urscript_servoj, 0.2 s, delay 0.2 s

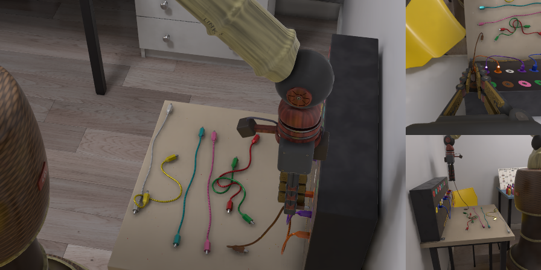R joints 12 32 24 73 0 48 -5, 702 -141 1024, 3 0 -100, 12 99 0, 12. Torso joints 324. Camera 604 -798 1878, -5 68 -73, 100 7 -1
servoj([0.2094, 0.5532, 0.4241, 1.2825, 0.0029, 0.8461, -0.0954])
rq_move(232)
set_torso([0.324])

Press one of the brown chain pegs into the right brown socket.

servoj([0.2079, 0.5573, 0.4235, 1.2797, 0.0025, 0.8471, -0.0934])
rq_move(255)
